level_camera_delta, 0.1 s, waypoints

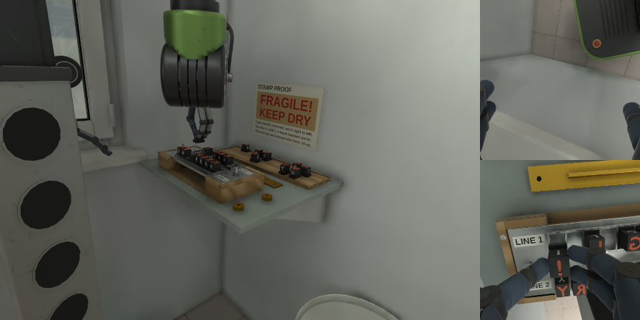R -121 193 851, 4 100 -4, 66 -6 -75, 17, tips 0 -18 145, 12 16 147, -12 16 146. L -419 257 696, 24 94 25, -65 34 -67, 126, tips 0 75 145, 12 -74 147, -12 -74 147. Base. Camera 309, 1 31 95, 100 -4 0

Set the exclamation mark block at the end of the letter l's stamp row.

R502528500500499500486t500504498i500496499m500496499 L500500500 B500500500
